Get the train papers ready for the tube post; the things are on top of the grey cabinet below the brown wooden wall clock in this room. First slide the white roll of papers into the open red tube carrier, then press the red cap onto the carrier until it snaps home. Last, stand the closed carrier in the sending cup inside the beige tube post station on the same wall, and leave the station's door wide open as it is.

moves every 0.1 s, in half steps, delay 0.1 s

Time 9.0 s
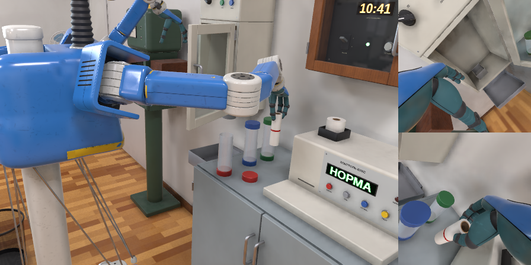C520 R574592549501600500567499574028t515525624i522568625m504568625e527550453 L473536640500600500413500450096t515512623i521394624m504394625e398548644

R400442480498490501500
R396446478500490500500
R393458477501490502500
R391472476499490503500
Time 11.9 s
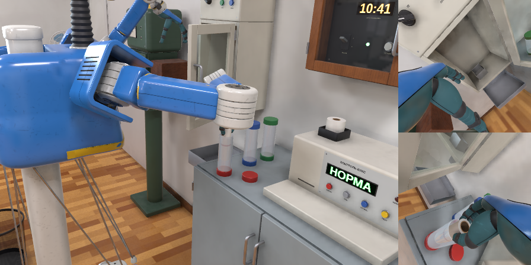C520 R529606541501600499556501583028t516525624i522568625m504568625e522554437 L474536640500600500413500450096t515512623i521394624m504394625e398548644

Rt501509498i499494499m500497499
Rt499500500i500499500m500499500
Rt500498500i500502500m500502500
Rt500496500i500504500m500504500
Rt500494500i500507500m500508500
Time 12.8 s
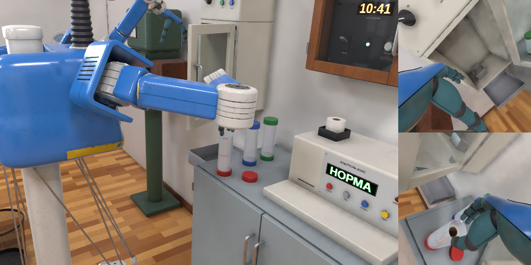C520 R529606541501600499556501583044t516517624i522576625m504577625e522554437 L474536640500600500413500450096t515512623i521394624m504394625e398548644

R501472497t500483500i500517500m500517500
R508466493
R522474487500502500500
R540496477
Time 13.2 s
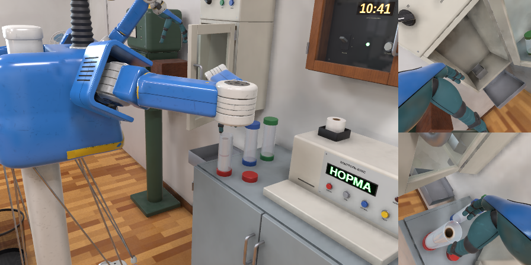C520 R530601540501600499556501583075t515502625i522592625m504592625e522551436 L473536640500600500413500450096t515512623i521394624m504394625e398548644

R555524467
R564550460
R563568458503502501500
R556578462
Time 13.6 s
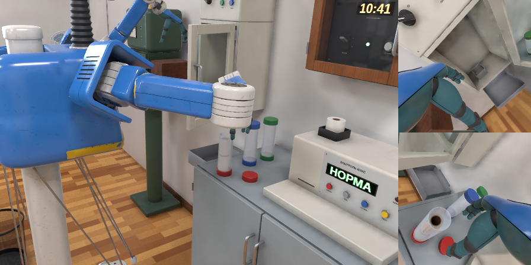C520 R542608534501600499557501582078t516500624i522593625m504593625e520551432 L473536640500600500413500450096t515512623i521394624m504394625e398548644

R548584467
R538582473500498500500
R525576480
R516560488502498499500
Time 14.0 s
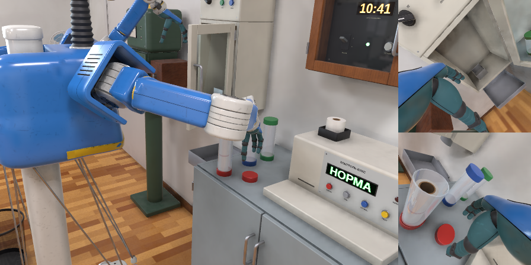C520 R552625527500600499557501582078t516500624i522593625m504593625e518558428 L474536640500600500413500450096t515512623i521394624m504394625e398548644

R506544494
R501526497
hold
hold
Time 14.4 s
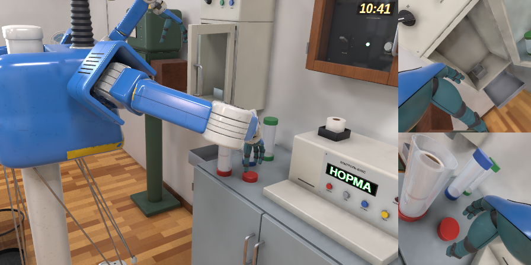C520 R553634526500600500556500583078t516500624i522593625m504593625e517562429 L474536640500600500413500450096t515512623i521394624m504394625e398548644

hold
R496516509
R496534516
R495544519
R496540514
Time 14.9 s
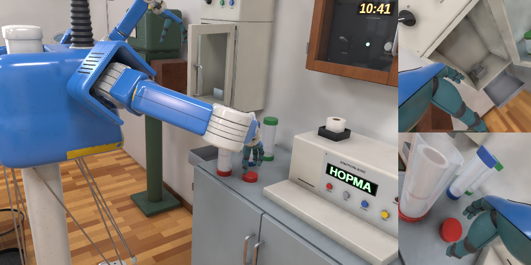C520 R553637528500600500556500583078t516500624i522593625m504593625e518565431 L473536640500600500413500450096t515512623i521394624m504394625e398548644

R497536506
R498530501
R497516499
hold
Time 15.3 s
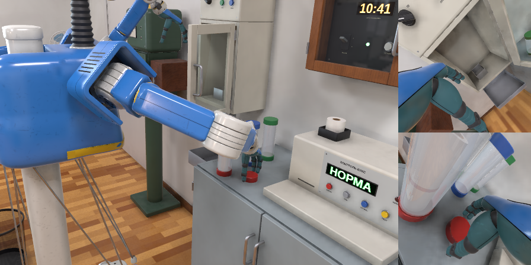C520 R553646530500600500556500583078t516500624i522593625m504593625e518571433 L474536640500600500413500450096t515512623i521394624m504394625e398548644

hold
Rt500506500i499494500m500494500
Rt500512500i499488500m500488500
Rt500512500i500488500m500488500
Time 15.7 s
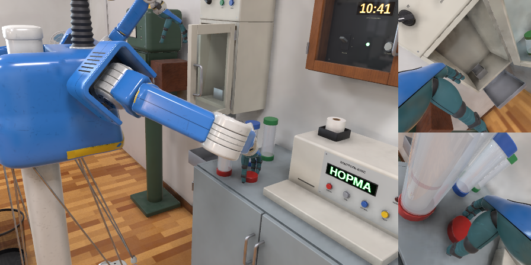C520 R552646530500600500556500583071t516503624i521589625m504590625e518571434 L474536640500600500413500450096t515512623i521394624m504394625e398548644

Rt499511500i500488500m500488500
Rt499510500i500489500m500488500
Rt500509499i500495499m500498499
R499498498t502522497i500490498m500497498
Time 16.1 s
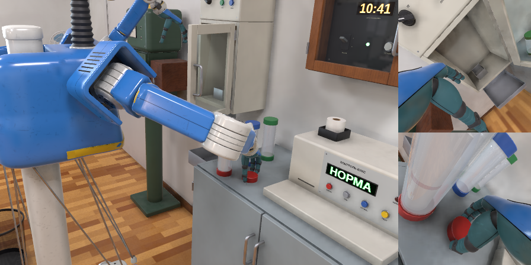C520 R552646530500600500556500583054t515510625i521578626m504579626e518571434 L474536640500600500413500450096t515512623i521394624m504394625e398548644

Rt503533493i499484496m500493497
R499494498t502530494i499482497
R499476498500498500500t502531493i499479496m500487497
R499452498
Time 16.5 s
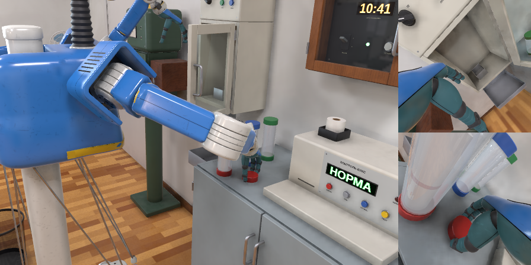C520 R552646530500600500556500583052t515513624i521580625m504581625e518571434 L474536640500600500413500450096t515512623i521394624m504394625e398548644

R498424501500494500500m501488498
R498406501500490500500
R498394501500488500500
R496392500500488500500
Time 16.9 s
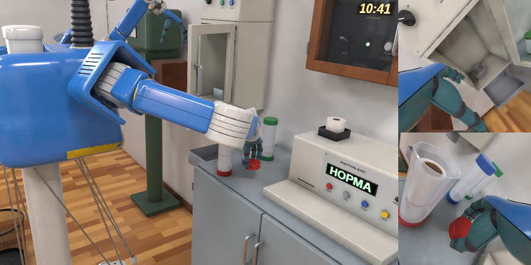C520 R553630530501600500552500586051t515513624i521578625m504580625e519563432 L474536640500600500413500450096t515512623i521394624m504394625e398548644

R494392501500486500500
R489394504500486500500
R476410510498488501500
R459430517498488501500
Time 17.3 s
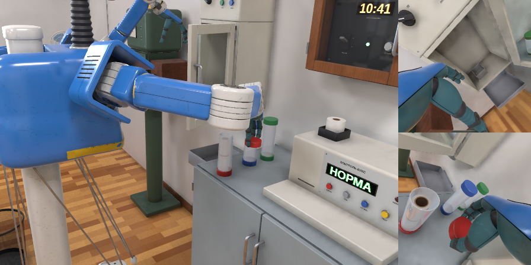C520 R551609531501600500544500590051t515513624i521578625m504581625e519552429 L474536640500600500413500450096t515512623i521394624m504394625e398548644

R441452526500488500500
R428474531500488500500
R425492530501490502500
R434502525501492502500
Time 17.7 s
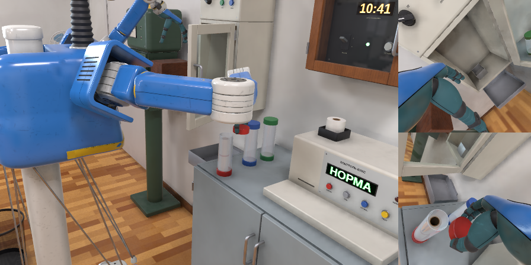C520 R539601537501600499536500593051t515513624i521578625m504581625e519548431 L474536640500600500413500450096t515512623i521394624m504394625e398548644

R448504522
R463504515500496500500
R481502507
R491500501
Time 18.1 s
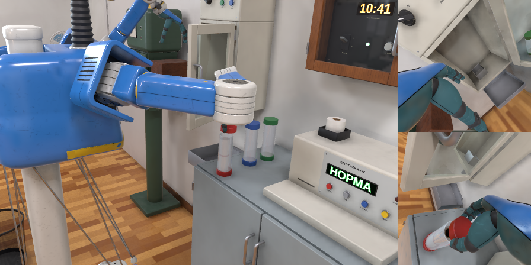C520 R529602541500600500533500595051t515513624i521578625m504581625e521550434 L474536640500600500413500450096t515512623i521394624m504394625e398548644

hold
R499496498
hold
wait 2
R495502499
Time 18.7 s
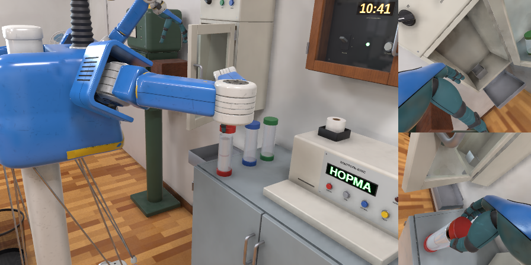C520 R529602541500600500532500595051t515513624i521578625m504581625e521550434 L474536640500600500413500450096t515512623i521394624m504394625e398548644

R493506500
R493508500
R497508499
R499508498
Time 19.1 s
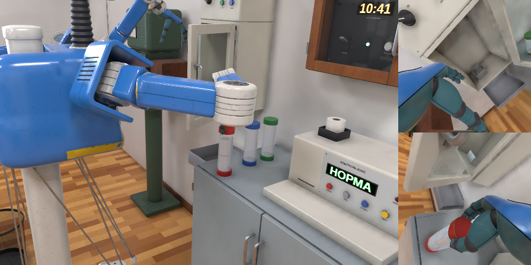C520 R528604541500600500532500595051t515513624i521578625m504581625e521551435 L474536640500600500413500450096t515512623i521394624m504394625e398548644

R499510498
R499510498
R499510498
R499510498
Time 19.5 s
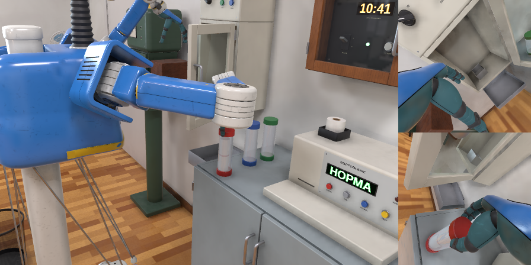C520 R528606541500600500532500595051t515513624i521578625m504580625e521552435 L473536640500600500413500450096t515512623i521394624m504394625e398548644

R498514497
R499518498
R499522498
R502498499500500500500
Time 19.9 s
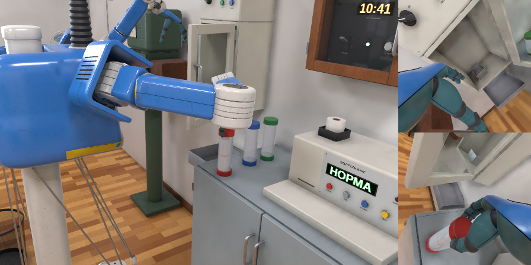C520 R528607541501600501532499595051t515513624i521578625m504580625e521553435 L473536640500600500413500450096t515512623i521394624m504394625e398548644

R501498497498500501500
hold
hold
hold
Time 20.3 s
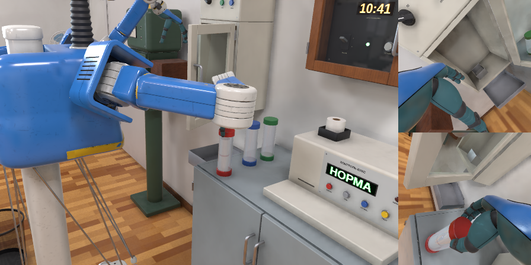C520 R528606541501600500532500595051t515513624i521578625m504580625e521553435 L474536640500600500413500450096t515512623i521394624m504394625e398548644

hold
R495486496 L497516490494502497500t500496501i500505501m500505500e478508502
R490474492498498501500 L493540481485504495500e454516501
R469466483500492500500 L488564472475506494500t500496501i500507501m500505500e427520499
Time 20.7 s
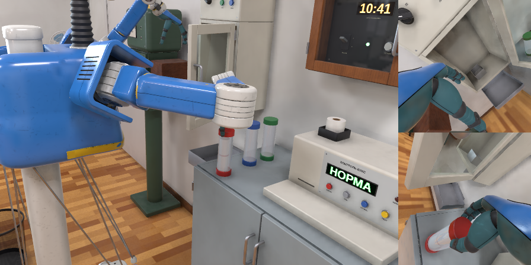C520 R528605541500600500532500595051t515513624i521578625m504580625e521552435 L473538639501600497413499451096t515510624i521398625m504397625e397548644

R447470469500486500500 L482576466469508491500t500494500i500505500m500505500e428544496
R422476455500478500500 L481586460466510490500t500497500i500501500m500501500e439570492
R409488449500474500500 L482590457466510490500t500492501i500504500m500503500
R416510457501474502500 L487592459466508490500t500499500i500501500m500501500
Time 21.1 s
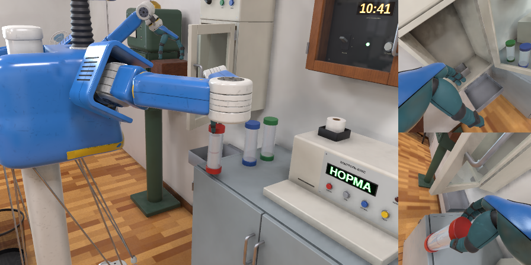C520 R516600534501600500521500598051t515513624i521578625m504580625e518548429 L471555631506597475410495457087t515504624i521403625m504401625e383557644

R429536466501476502500 L487594459464508491500t500493501i500505501m500503500
R445564482498480501500 L487594459463510489500t500501500i500499500
R454586493498484501500 L487596459463510489500m500501500
R458600504498488501500 L485596460464510491500t500503499
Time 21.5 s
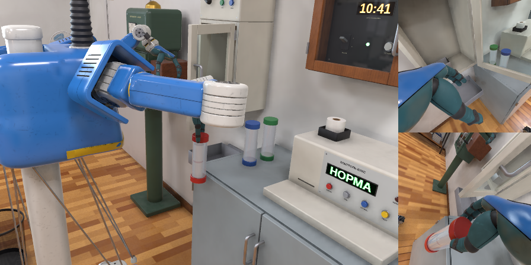C520 R502610528500600500505500600051t515513624i521578625m504580625e515548423 L468574622511587452407492464081t515500625i521406626m504404625e374577638

R458600511501492502500 L485594460466510490500
R448594522 L486594457466508490500
R438580532500502500500 L486592457466508490500
R427552546500506500500 L486592457464510491500
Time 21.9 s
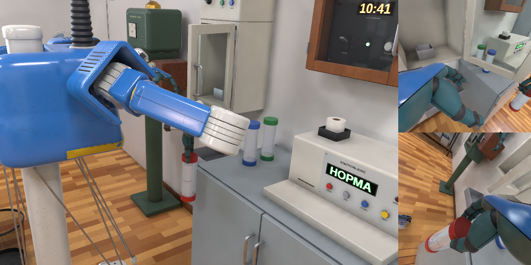C520 R493631532499600500500500600051t515513624i521578625m504580625e516566427 L466593613513571431404491472084t515502624i521404626m504404625e366597626

R421526559500510500500 L487592459464510491500e486572425
R423494571501512497500 L489586458466510490500
R430470581501514497500 L490582455466508490500
R442450586502516499500 L490572455466508490500
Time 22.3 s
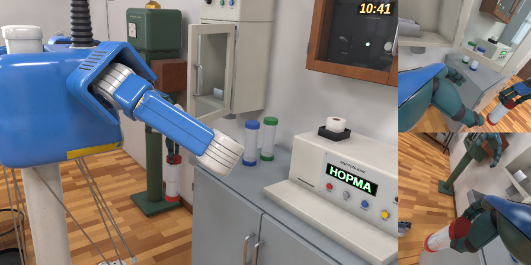C520 R477635545500600499508501600051t515513624i521578625m504580625e516586444 L464611604512551415402493481084t515503624i521404626m504404625e363612610

R450440585500518500500 L491562454466510490500
R458432583500518500500 L496548454466510490500
R464430580500516500500 L499538454467508492500
R470434571502514499500 L499526459472508491500
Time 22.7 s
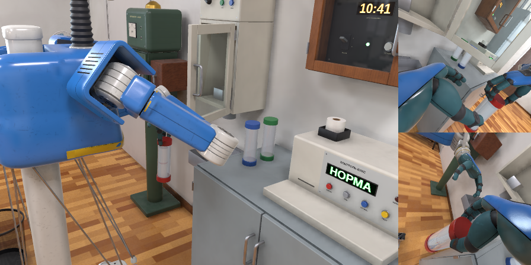C520 R468623562500600499520501598051t515513624i521578625m504580625e516593472 L463623594510527404401496489084t515503624i521404626m504404625e363620598

R475440559502512499500e484488595 L498516462477506493500
R483454542502510499500 L501508469483504494500
R489468528 L500504477486504496500
R495482512500502500500 L501500486
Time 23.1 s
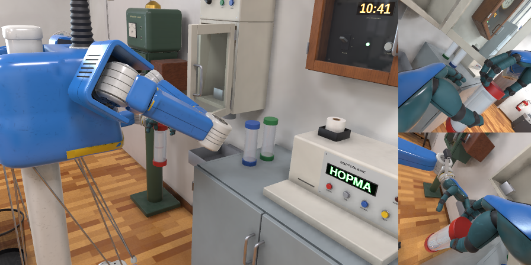C520 R463613574500600500528500596051t515513624i521578625m504580625e513590493 L463626587507511401400500493084t515503624i521404626m504404625e365624591

hold
L501496497
hold
hold
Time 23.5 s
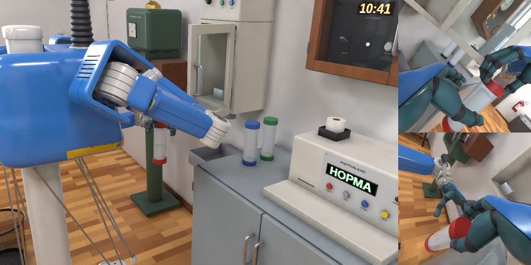C520 R463612575500600499529501596051t515513624i521578625m504580625e513589496 L463626587506509401400500494084t515503624i521404626m504404625e366625590

hold
hold
L498496497
R501498497 L497494495
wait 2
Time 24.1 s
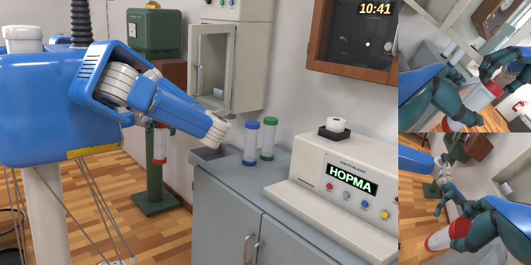C520 R463612575500600499529501596051t515513624i521578625m504580625e513589495 L462626586506509401400500494084t515503624i521404626m504404625e366625590

R498496497 L501498497
hold
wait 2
L501498483
L504500467498500501500
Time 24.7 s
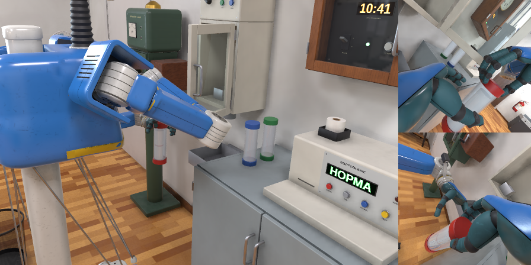C520 R463612575500600499529501596051t515513624i521578625m504580625e513589495 L463626586506509401400500494084t515503624i521404626m504404625e366625590

L505504457498500504500
L505504457
L504502463499500503500
L504500472
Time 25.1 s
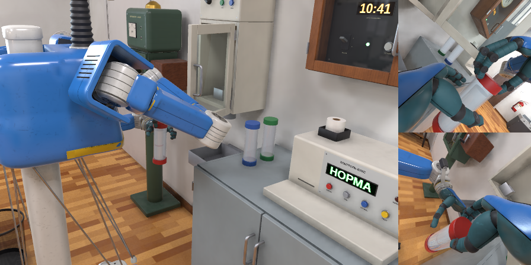C520 R463612575500600500529501596051t515513624i521578625m504580625e513589495 L464627577506508400400498494084t515503624i521404626m504404625e365626585

L503500482
hold
hold
Lt500493500i500505500m500506500
Lt500487500i500511500m500512500
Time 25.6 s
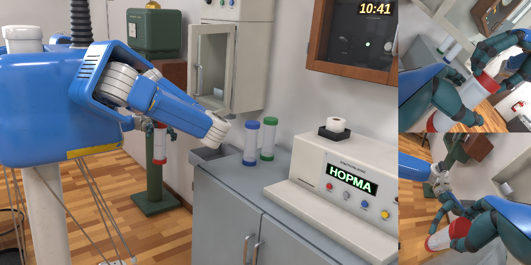C520 R463612575500600499529501596051t515513624i521578625m504580625e513589495 L465627575506508400400498494084t515503624i521404626m504404625e365626584

L499496498t500487500i500511500m500512500
Lt500488500i500511500m500512500
Lt500489500i500511500m500512500
Lt500490500i500511500m500512500
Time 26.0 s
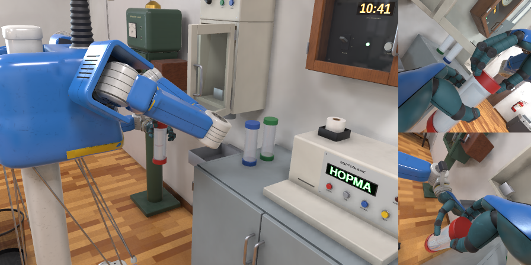C520 R463612575500600499529501596051t515513624i521578625m504580625e513589495 L465627576506508400400498494057t515488624i521417626m504417625e365626584

Lt500501500i500501500m500501500
Lt500490499i500505499m500501499
Lt501477496i500512498m500505498
Lt502470493i499517496m500509497
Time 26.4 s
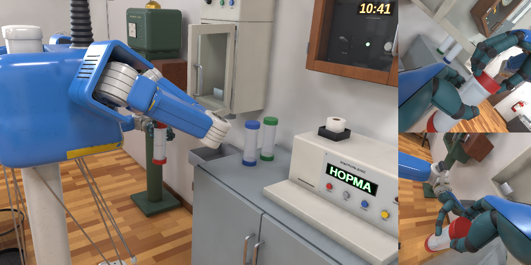C520 R463612575500600499529501596051t515513624i521578625m504580625e513589495 L465627576506508400400498494049t516486624i521422626m504422626e365626584

Li499517496
Lt502469492i499521495m500513497
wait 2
Li500520496
hold
R499498498t501516498i499490499m500494499
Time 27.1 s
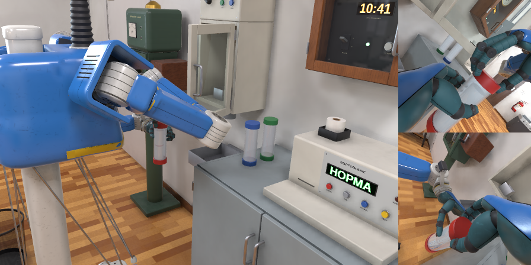C520 R463612575500600500529500596051t515513624i521578625m504580625e513589495 L464627576506508400400498494046t515484624i521423625m504423625e365626584

Rt499500500i500499500m500499500
Rt500498500i500502500m500502500
Rt500496500i500504500m500504500
Rt500491500i500510500m500511500
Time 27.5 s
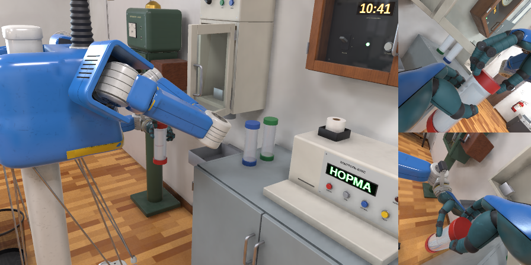C520 R463612575500600500529501596056t515510624i521580625m504582625e513589495 L465627576506508400400498494046t515484624i521423625m504423625e365626584

Rt500489500i500512500m500511500
Rt500494500i500508500m500506500
hold
R500486496t500501500
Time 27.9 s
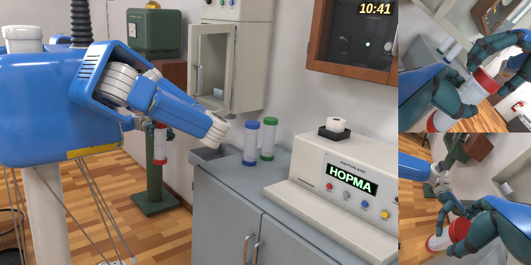C520 R463612575500600499529501596076t515501624i521591625m504592626e513589495 L465627576506508400400498494046t515484624i521423625m504422625e365626584

R500468496
R501452490e519458512 L506502506500496500500
R503448482e525448506 L516510519500488500500
R506452475 L529516537500476500500
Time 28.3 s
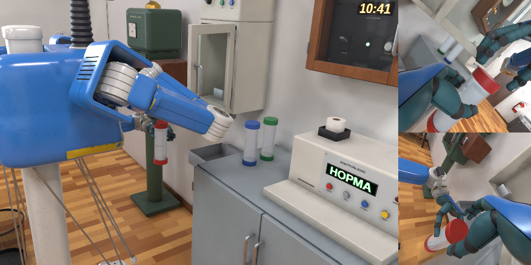C520 R463605574500600500529500596075t515502624i521591625m504592626e514586497 L465628577508507401400498492046t515484624i521423625m504422625e365626584

R508464474 L542520552502468499500
R506478478 L550518561503462501500
R503490489 L553510562501460502500
L550496561500458500500
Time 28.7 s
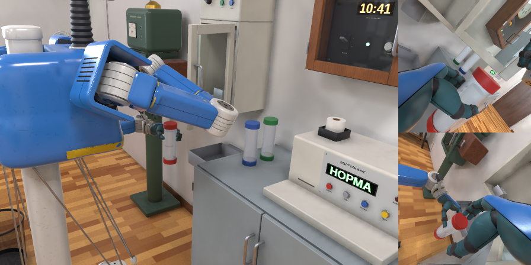C520 R465600570500600500529500596075t515502624i521591625m504592626e518580496 L475632588530508405405498470046t515484624i521423625m504422625e368628582

L549482559500458500500
L548464558502458499500
L546446554503458501500
L544428551503458501500
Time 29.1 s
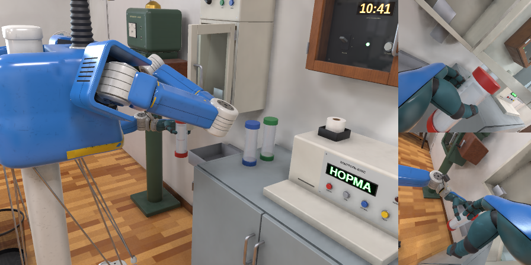C520 R465600571500600499529501596075t515502624i521591625m504592626e518580496 L486628601556508417417498444046t515484624i521423625m504422625e371629580

L541414550500460500500e517502506
L538402549502460499500e527502507
L536394546502462499500e540504504
L532392542502464499500e555508498
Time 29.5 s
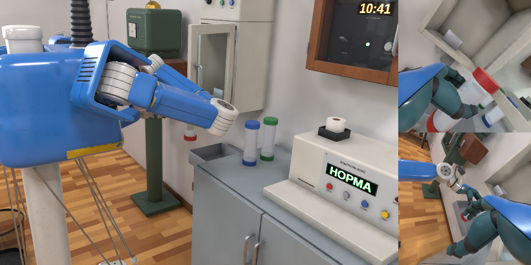C520 R465599571500600499529501596075t515502624i521591625m504592626e518580496 L496611613577509436436498423046t515484624i521423625m504422625e375629581

L530394538500466500500e563506504
L530394538500466500500t504469492e561498524
L532394539502468499500e567492535
L533394541502466499500e578486537
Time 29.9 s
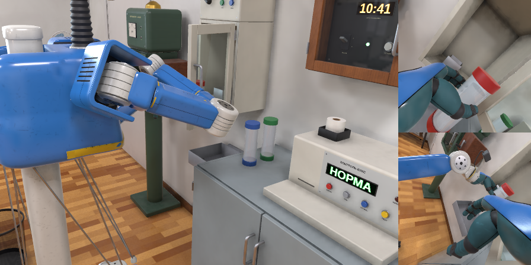C520 R465599570500600499529501596075t515502624i521591625m504592626e518580496 L503590623589510456456498410046t515484624i521423625m504423625e386630583

L534398542502466499500e584480541
L537400548502464499500e593474540
L542404552502464499500e597466542
L548416558500462500500e597458538
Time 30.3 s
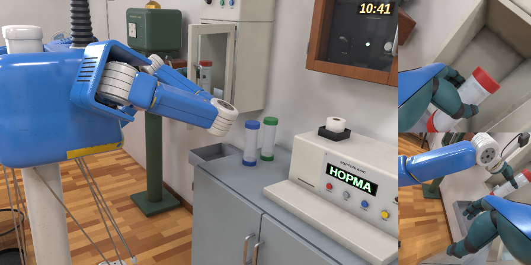C520 R465600571500600499529501596075t515502624i521591625m504592626e518580496 L510570633597509479479499402046t515484624i521423625m504423625e403626592

L554434563500460500500e589454536
L558456570502458499500e583454526
L563478574503458501500e579458511
L563496572503462501500e564458513
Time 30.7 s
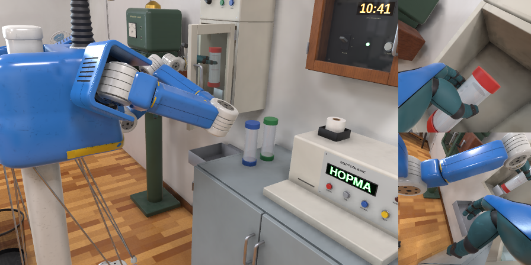C520 R465600571500600499529501596075t515502624i521591625m504592626e518580496 L522559649599509507507499400046t515484624i521423625m504423625e421617599

L558510563502466499500e552462509
L545516552500474500500e539468507
L533516536501482502500e529476506
L519510521501488502500e519484505
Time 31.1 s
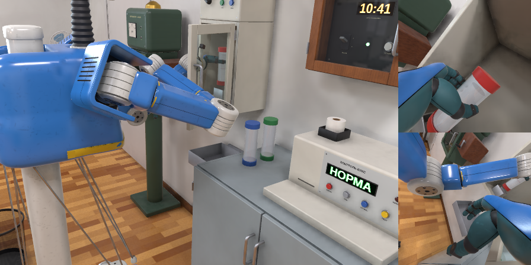C520 R465600571500600499529501596075t515502624i521591625m504592626e518579496 L533560662596509528528500404046t515484624i521423625m504423625e432609601

hold
R498496497
hold
hold
L501508497
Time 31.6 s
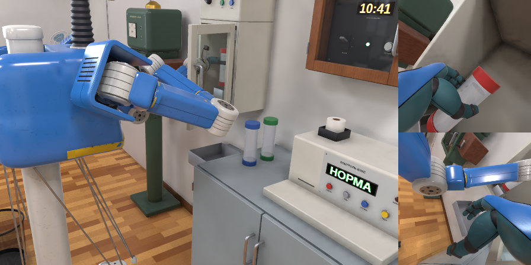C520 R465599570500600500529501596075t515502624i521591625m504592626e518580496 L535562665594509531532500405046t515484624i521423625m504423625e434608602

L501520497
L501528497
L498528497
L498536497e480512502
